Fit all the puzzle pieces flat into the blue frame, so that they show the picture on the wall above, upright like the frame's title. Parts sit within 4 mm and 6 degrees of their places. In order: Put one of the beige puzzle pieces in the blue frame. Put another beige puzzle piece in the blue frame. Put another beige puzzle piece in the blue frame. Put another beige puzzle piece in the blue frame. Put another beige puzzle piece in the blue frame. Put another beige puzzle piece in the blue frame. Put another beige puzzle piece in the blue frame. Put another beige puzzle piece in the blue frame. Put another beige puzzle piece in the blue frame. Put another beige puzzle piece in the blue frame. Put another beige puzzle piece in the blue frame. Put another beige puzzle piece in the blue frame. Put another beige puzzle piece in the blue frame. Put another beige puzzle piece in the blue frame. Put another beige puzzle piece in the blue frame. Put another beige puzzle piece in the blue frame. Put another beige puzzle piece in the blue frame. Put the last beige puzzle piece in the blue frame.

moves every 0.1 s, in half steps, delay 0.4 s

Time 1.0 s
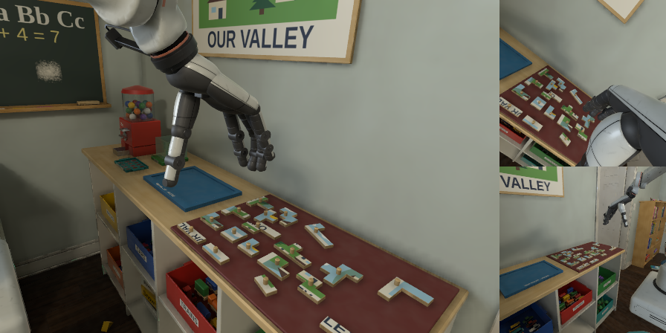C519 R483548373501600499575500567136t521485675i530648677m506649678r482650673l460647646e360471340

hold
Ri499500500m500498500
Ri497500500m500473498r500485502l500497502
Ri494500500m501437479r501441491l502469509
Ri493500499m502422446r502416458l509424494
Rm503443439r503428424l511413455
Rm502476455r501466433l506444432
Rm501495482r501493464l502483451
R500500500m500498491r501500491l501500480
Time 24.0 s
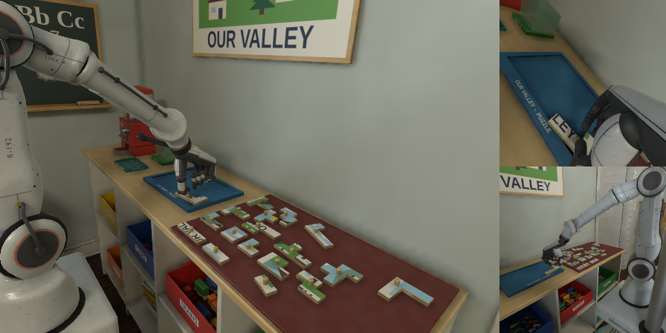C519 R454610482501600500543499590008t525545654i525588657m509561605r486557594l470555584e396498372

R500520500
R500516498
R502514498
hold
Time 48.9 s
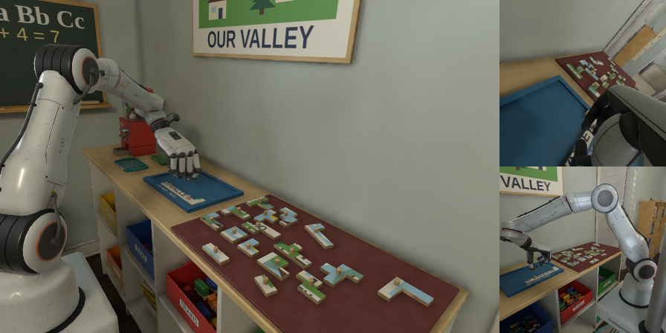C519 R447607501502600499586497449008t524545655i525588657m509561604r486558591l469556581e401512417

R621496466504444499500
R620496466504448499500
R610498469503452497500
R602500472503454497500
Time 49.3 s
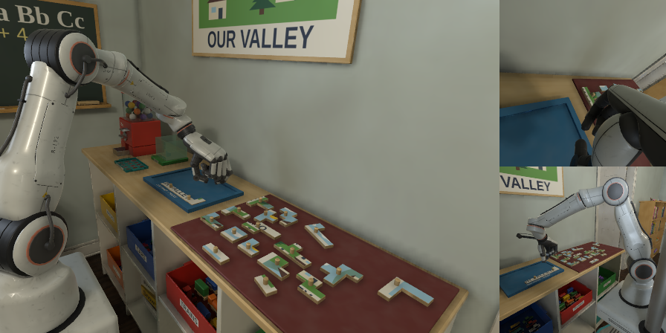C519 R473607494501600499599499487008t524545655i525588657m509562605r486557594l469556583e406506404

R593504475503460497500
R571512480503472497500
R548522487503482497500
R521518493502490498500
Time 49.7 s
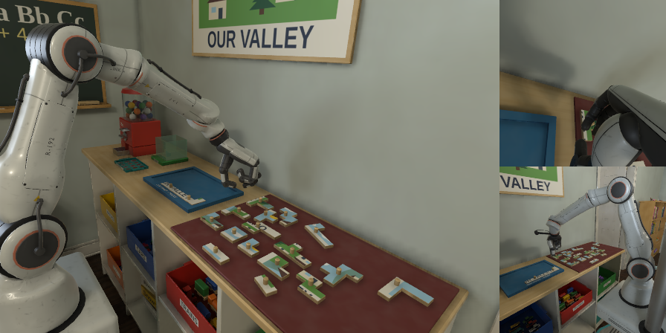C519 R498608487500600499596501527008t524545655i525588657m509561605r486557594l470556584e413504396

hold
R500498498
hold
hold
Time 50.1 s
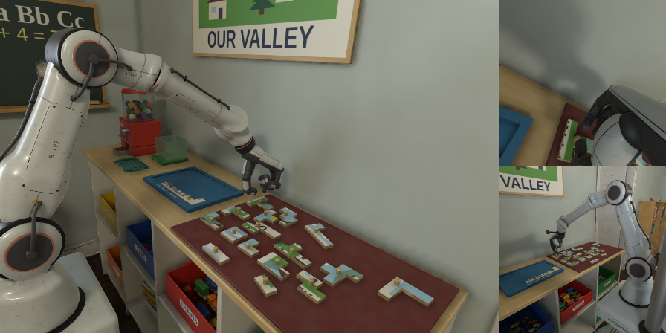C519 R514611483500600499587500549008t524545655i525588657m509561605r486557594l470556584e420506396

R500498498
R500502498
R500516498
R498526498500498500500
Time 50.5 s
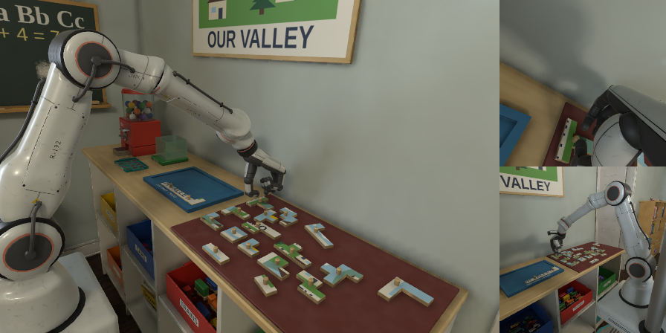C519 R515612483501600500586500550008t524545655i525588657m509561605r486557594l470556584e421506396

R498526498
R500518498t500505500i500495500
R500508498
R500502498i500495500
Rt501503500i501495500
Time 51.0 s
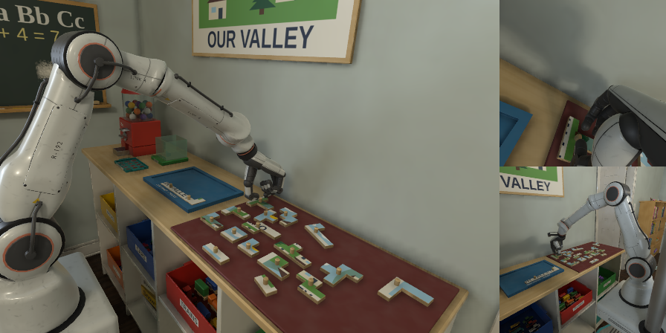C519 R515615483501600499586500551008t524545655i525588657m509561605r486557594l470556584e421507397

Rt501498500i501495500
Ri500495500
Rt500500499i500499500
Rt500504499i500499499m500500499r500500499l500500499
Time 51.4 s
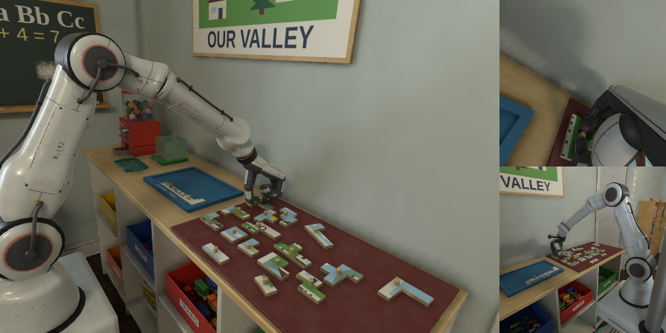C519 R515618483501600500586500551002t524550655i525584657m509561605r486557594l470556584e422507397

Rt500506498i501497498m500500496r500500496l500500496
Rt501506498i501495498m500500495l501501496
Ri501495498m500500495r500500496l501501496
R500496498t500506498m500500495r500500496l501501497
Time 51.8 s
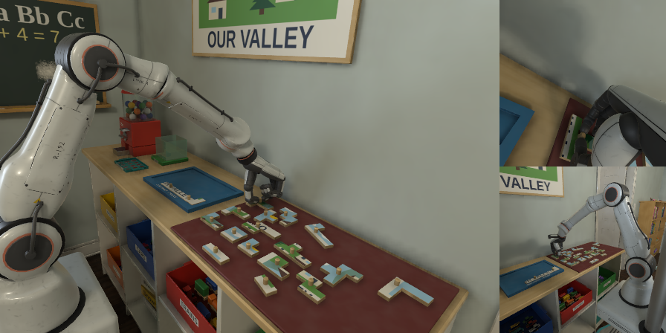C519 R515618483501600500586500551001t525548655i526579657m509561605r486557594l470556584e422507398

R500490498m500500496r500500496l501501497
R500480498i500495498m500500496r500501496l501501497
R500470500t501505498m500500496r500501496l500501497
R498464500
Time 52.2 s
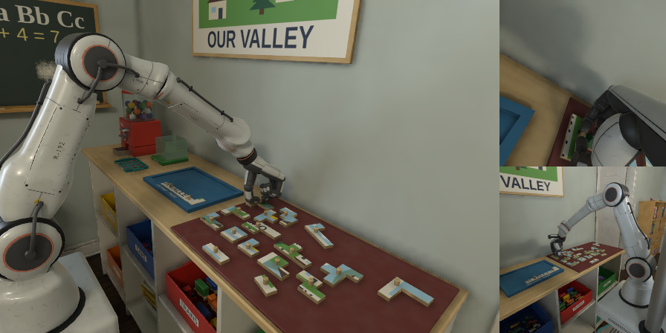C519 R515618483501600499586500551000t525550654i527579656m509562599r486557589l470557579e422507398

R492462502500496500500m500500496r500501496l500501497
R482468504500488500500
R469474509500478500500m500501497r500501497l500501497
R456484512500470502500m500502498r499502498
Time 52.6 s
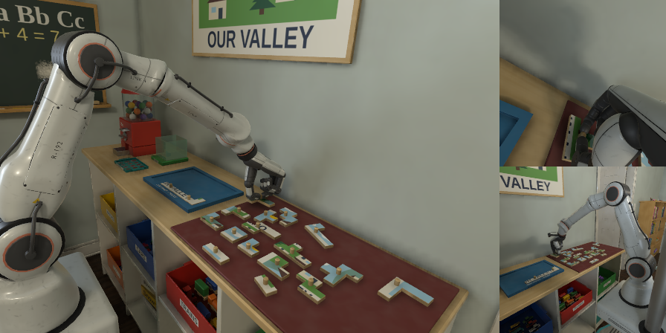C519 R515613483501600500586499551000t524551654i526579656m509562594r486558584l470558576e421507397

R439490520500460502500
R429496522502452502500
R425500523502450502500m500501499r500502499
R426498525502448502500
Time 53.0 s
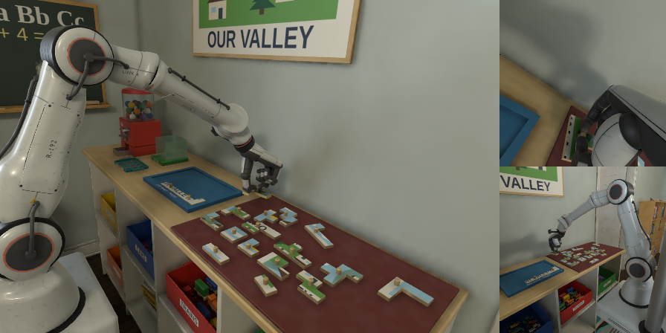C519 R510608485501600499579500561000t524551654i526579656m509562591r486559581l469559573e418505394

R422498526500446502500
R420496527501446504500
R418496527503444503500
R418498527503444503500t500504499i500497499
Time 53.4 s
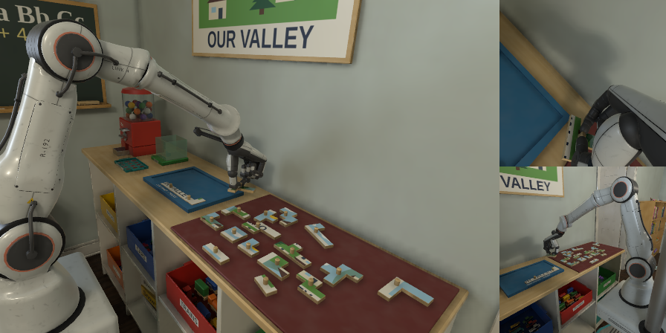C519 R495607490502600499553500585000t524551654i526579656m509564589r486561579l469560572e415503391

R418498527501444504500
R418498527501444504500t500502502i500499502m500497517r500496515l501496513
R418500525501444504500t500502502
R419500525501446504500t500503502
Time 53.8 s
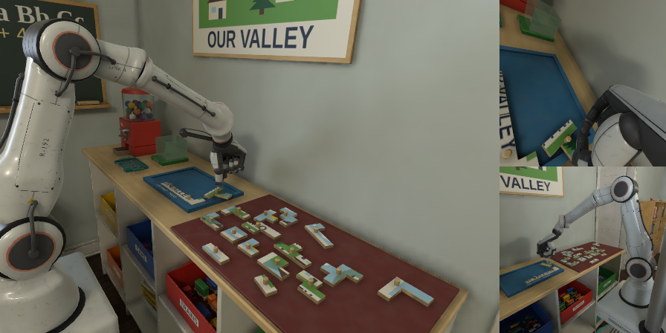C519 R477607496502600500514500599000t525555653i527575655m509564589r486561579l469560572e413503391

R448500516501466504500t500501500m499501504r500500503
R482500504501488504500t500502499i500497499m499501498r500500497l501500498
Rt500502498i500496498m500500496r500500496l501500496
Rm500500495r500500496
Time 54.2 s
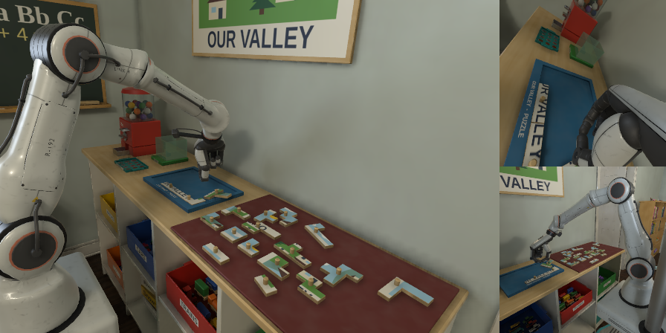C519 R457607503502600500468501595000t525557655i527575657m509561605r486557593l470555584e414505397

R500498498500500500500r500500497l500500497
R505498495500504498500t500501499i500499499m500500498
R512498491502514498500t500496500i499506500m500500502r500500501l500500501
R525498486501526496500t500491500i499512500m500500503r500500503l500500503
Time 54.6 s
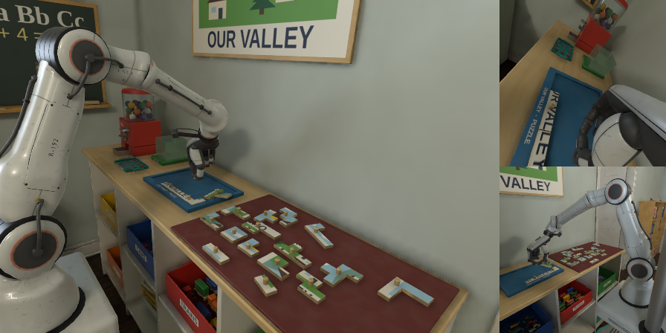C519 R455607504501600500462500593000t524557655i526574657m509562602r486557591l470556582e415505398

R537498481500536492500t500490500i498513500
R544498478497544488500m500500503r500500503l500500503
R550498476497550488500m500500503r500500503
R548500479497550488500
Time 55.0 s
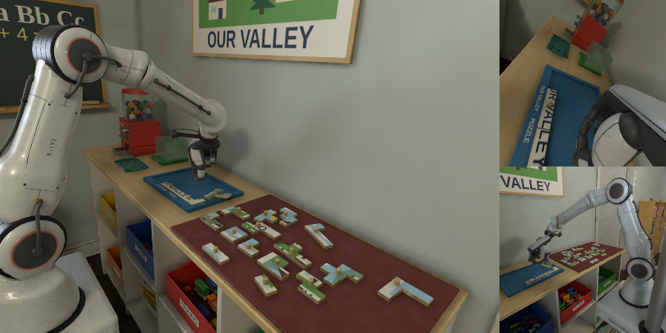C519 R457607503502600500469500595000t524555654i526577656m509562601r486557589l470556581e414505397

R545504480495544489500
R533508484496534491500
R524516488498524492500
R513516493499512494500
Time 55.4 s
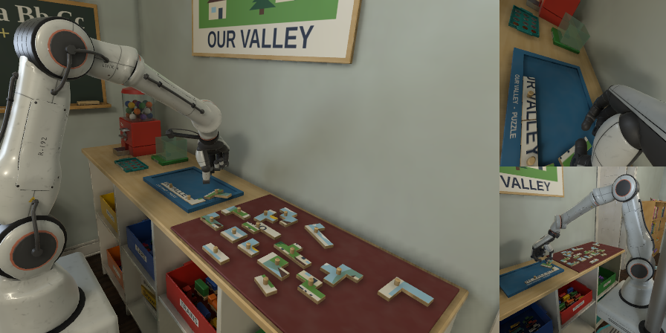C519 R468607499508600497504503600008t524546654i525588657m509562605r486557593l469555584e410502391

R503508497499504496500
hold
hold
hold
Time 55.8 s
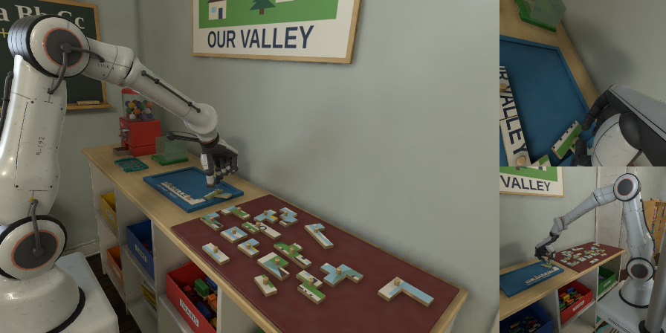C519 R475610496511599493527504596008t524546654i525588657m509562605r486557594l469555584e409502390

R502512498497500497500
R503524497494500493500
R503528497
R503520497
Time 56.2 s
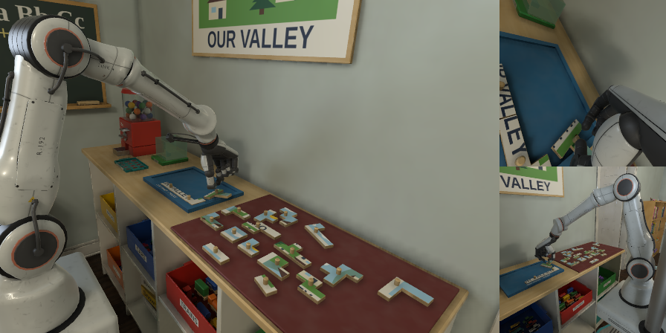C519 R475611496513599493527504596008t524546654i525588657m509562605r486557594l469555584e409502391

R503516495
R503512495
R501510496
hold
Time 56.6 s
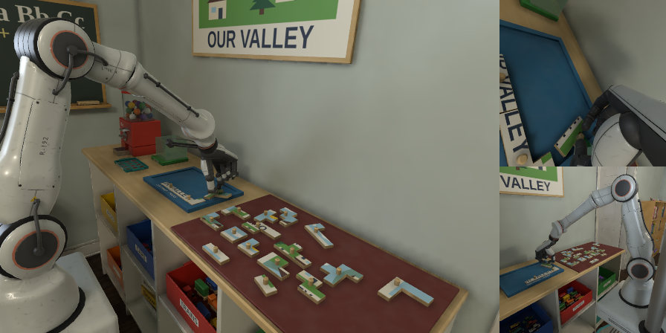C519 R476616496515598490528506596008t524546654i525588657m509562605r486557594l469555584e410503393

hold
R497500495i499501502
R497494495t500504500i500499502
R497494495t500506500i500496501
Ri501495500
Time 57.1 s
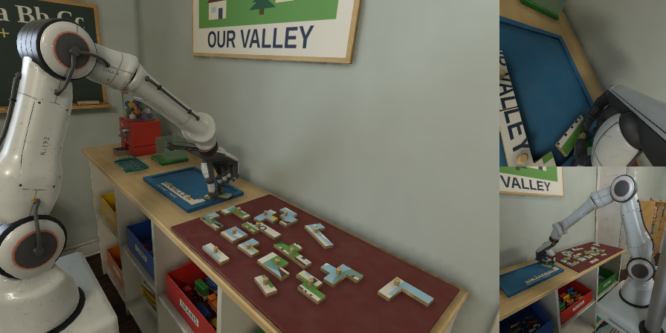C519 R476617496516598491528505596007t524546654i525587655m509562605r486557594l469555584e410503393

Ri501494499
Rt500502500i501495500
Rt500502500i500495500
Rt500499499i500499499r500500499
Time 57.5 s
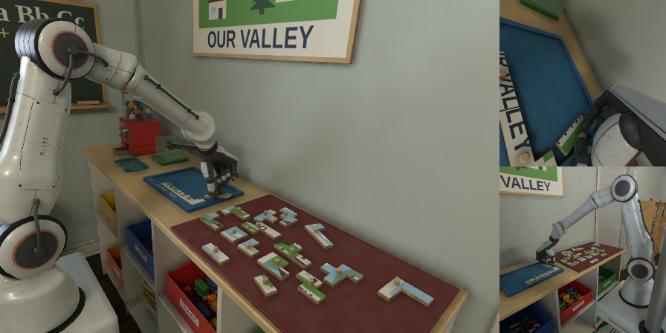C519 R476616495516598490528505596002t524550654i525585657m509562605r486557594l469555584e410503393

Rt500501498i500498497m500500497r500500497l501500498
Rt501504498i501496497m500499495r500500496l501501496
Rt501505498r500500496
Ri501496499m500500495r500500496l501501496
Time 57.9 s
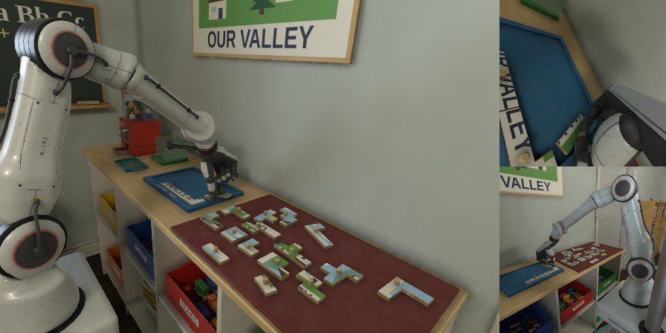C519 R476616495516598490528505596000t524552655i526581657m509562605r486557594l469555584e410503393

Rt501505498i501495498m500500495r500500496l501501497
Rr500500496l501501497
Rm500500496r499501496l500501497
Rm500500496r499501496l500500497
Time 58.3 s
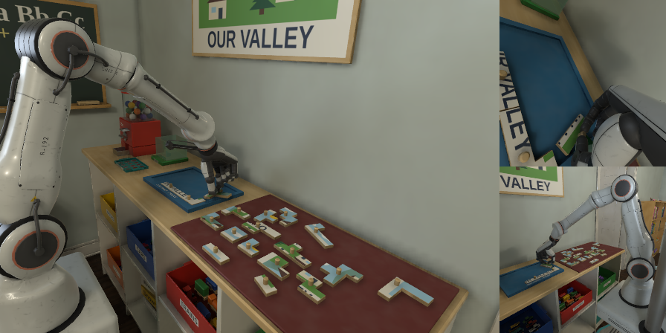C519 R476616495516598490528505596000t524552654i526581656m509561601r486557590l470556581e410503393

Rm500500496r500501496l500501497
Rm500501496r500501496l500501497
hold
Rm500502498r499502498l500501498
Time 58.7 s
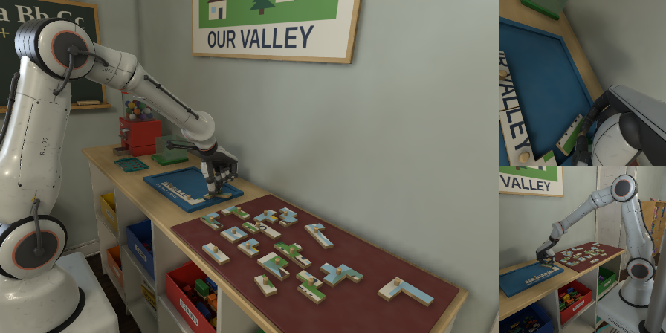C519 R476616495516598490528505596000t525552654i526580656m509561595r486557584l470558576e410503393

hold
R500492498m500502498r499502499
R500486498
R500476498
R500470498
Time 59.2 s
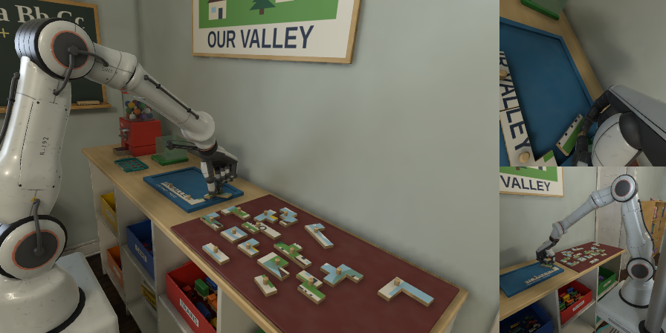C519 R476616495516598490528505596000t525552654i526580656m509563590r486559580l469559573e410503393

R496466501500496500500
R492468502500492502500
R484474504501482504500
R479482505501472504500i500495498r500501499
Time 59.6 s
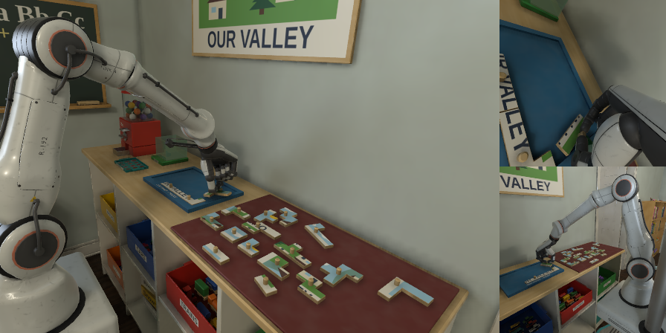C519 R476613495516598490528505596000t525552654i526580656m509564589r485560580l469559572e409502391

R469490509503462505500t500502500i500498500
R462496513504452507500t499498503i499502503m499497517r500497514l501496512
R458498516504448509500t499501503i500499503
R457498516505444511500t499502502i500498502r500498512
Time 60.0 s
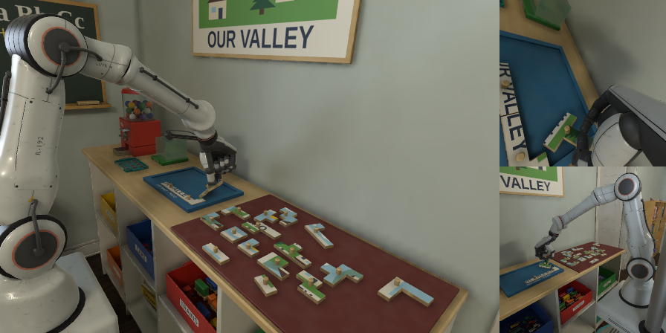C519 R474608496515598491520505598000t525556652i527576654m509564589r485560580l469559572e408502390

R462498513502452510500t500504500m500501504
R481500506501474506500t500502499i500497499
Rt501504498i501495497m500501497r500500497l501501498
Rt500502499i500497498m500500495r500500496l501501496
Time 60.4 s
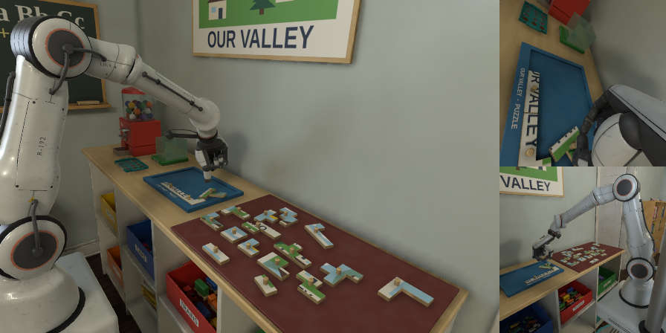C519 R466607499514599498487504599000t525555654i526577657m509561601r486557590l470556581e410502391

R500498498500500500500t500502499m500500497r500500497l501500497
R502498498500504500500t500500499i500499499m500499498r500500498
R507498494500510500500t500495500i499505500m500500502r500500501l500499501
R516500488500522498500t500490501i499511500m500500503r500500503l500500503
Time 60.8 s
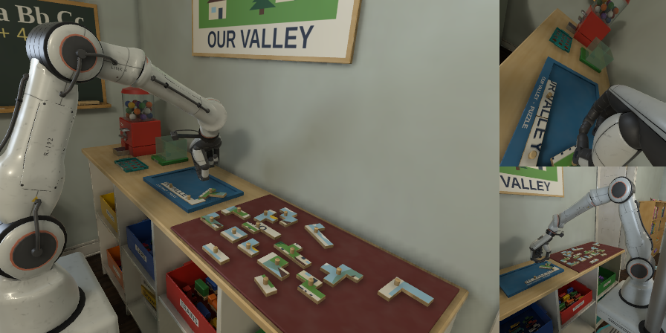C519 R461607501510599501465502594000t525558655i527575657m509562603r486557592l470556583e413504395

R524500486500536498500t500489502i498512500
R527504485500544498500t500493500i499508500m500500503r500500503
R531508483499546496500t500497499l500500501
R525514486499536496500i500501500
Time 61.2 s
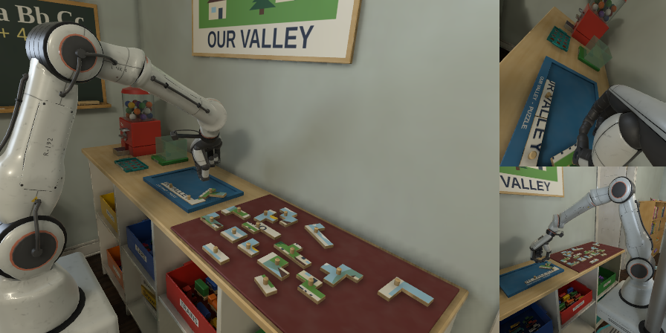C519 R462607501510599501468502595000t524556654i526576657m509561601r486557590l470556581e413504394

R514520491500522498500
R505518495500510498500
hold
R500498498500500498500
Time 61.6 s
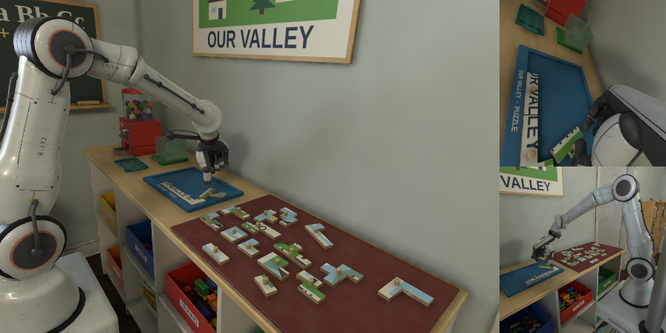C519 R468608498510599497499503600007t524546655i525587657m509561605r486557594l470556584e410502391

hold
hold
R502508498500500498500
R502520498
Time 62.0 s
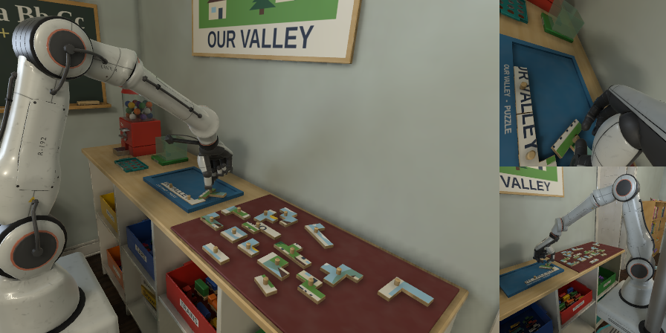C519 R470611497511599496509503600007t524546654i525587657m509561606r486557594l470556584e410502391

R502526498500500498500
R503524495
R503518497
R502514498
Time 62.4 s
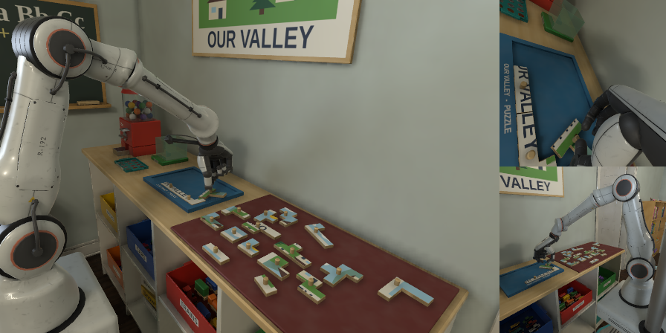C519 R470613497512599495509504600007t524546654i525588657m509561606r486557594l470556584e410502392

R499510496
hold
Ri499502502
R499508496
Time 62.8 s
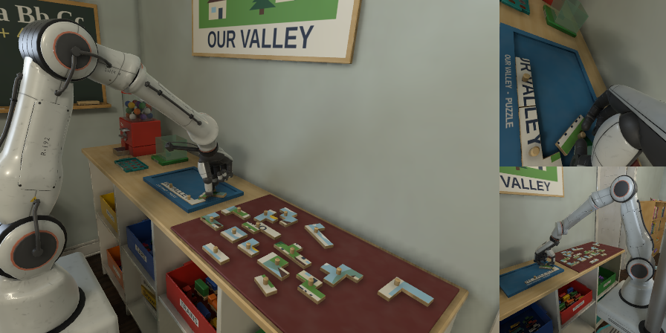C519 R471617497512599495509504600007t524546654i525587655m509561606r486557594l470556584e411503393

Ri499502503
R499504496i499503503
R497496495t500500501
R497494495t500505501i500497502
Rt500505500i500495500
Rt500505500
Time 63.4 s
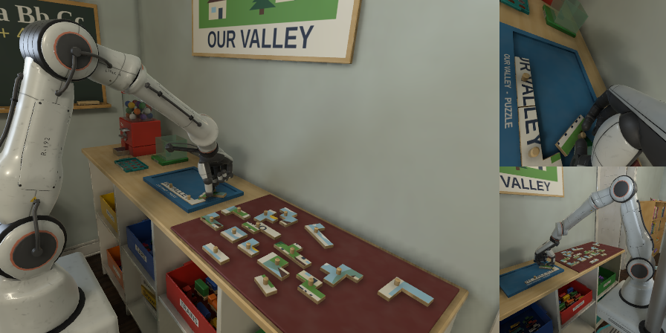C519 R471617497512599496509503600007t524546654i525586655m509561606r486557594l470556584e411503393

R500500498t500500499i500500499
Rt500501499i500498499m500500499r500500499
Rt501503498i501496498m500500496r500501496l501500497
Rt501505498i501494498m500499495r500500496l501501496
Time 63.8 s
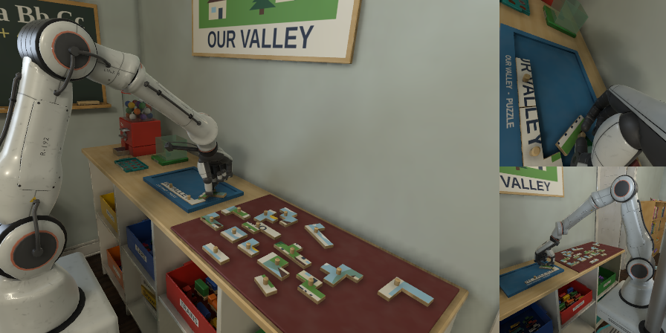C519 R471617497512599495509504600001t524550655i525583657m509561605r486557594l470556584e411503393

Ri501495498m500500495r500500496
Rt500504499m500500495r500500496l501501496
Ri500496499m500500495r500500496
Rm500500496r500501496l501501497
Rt501505498i501495498m500500496r500501496l500501497
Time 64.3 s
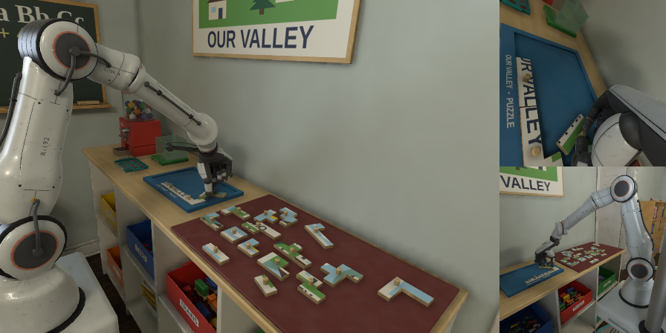C519 R470617497512599495509504600000t525552654i526581656m509561601r486557590l470556581e411503393

Rm500500496r500501496l500501497
Ri501495498m500500496r499501496l500501497
Rm500501497r499501497l500501497
hold
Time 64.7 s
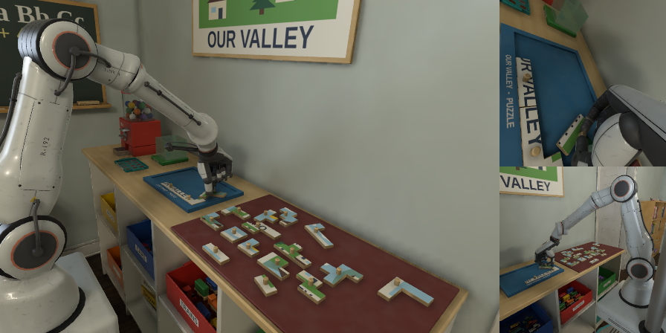C519 R471617497512599495509504600000t524552654i526581656m509561596r486557586l470557578e411503393

Rm500502498r500502498l500501498
R500494498
R500490498
R500480498
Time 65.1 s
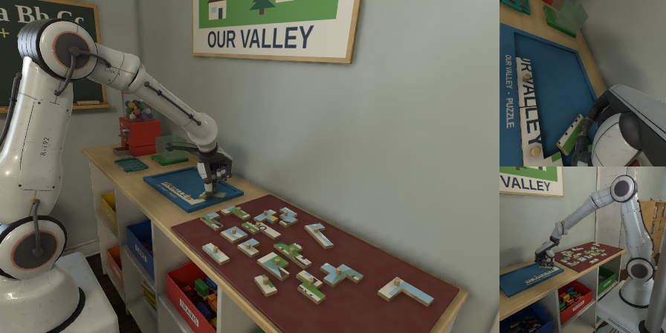C519 R471617497512599495509504600000t525552654i526580656m509561591r486559582l470559574e411503393

R500472498
R500468498500498500500
R496468499500494500500
R490470502500488502500
